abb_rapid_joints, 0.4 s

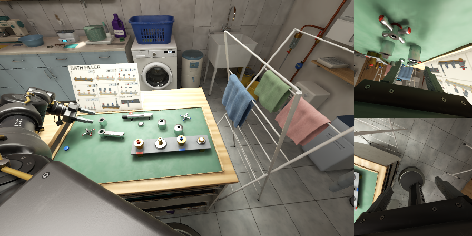R joints 159 38 -145 143 -50 28 -155, 340 -299 326, 0 0 -100, -42 -91 0, 110. L joints 59 69 -103 23 -41 87 20, 418 706 89, 50 -65 -58, 79 61 0, 58. Torso joints 815. Base. Camera 123 34 652, 63 29 -72, 42 -91 0
T_ROB_R: MoveAbsJ [158.6,37.6,-144.5,143.0,-49.8,28.3,-154.8], vmax, fine, tool0;
T_ROB_R: g_MoveTo 110.0;
T_ROB_L: MoveAbsJ [59.3,69.5,-102.5,23.1,-40.6,86.7,20.2], vmax, fine, tool0;
T_ROB_L: g_MoveTo 58.2;
Set_torso [814.9];
Set_base [0.0,0.0,0.0];

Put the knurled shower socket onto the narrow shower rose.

T_ROB_L: MoveAbsJ [67.4,74.0,-97.4,35.4,-58.5,63.7,11.1], vmax, fine, tool0;
